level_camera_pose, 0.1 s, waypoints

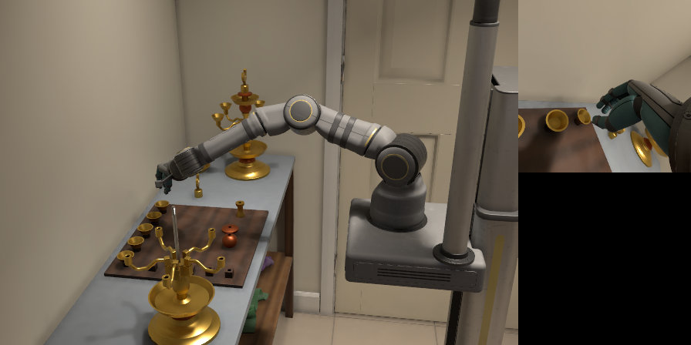R -287 737 1523, -19 94 30, -47 -35 81, 13, tips 13 27 104, 20 52 105, 5 53 105. Base. Camera 857, -1 42 91, 100 2 0
R428684631481594530453465581013t500500500i500500500m500500500 B500500500

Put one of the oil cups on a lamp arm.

R426694638482593532455463581014t500499500
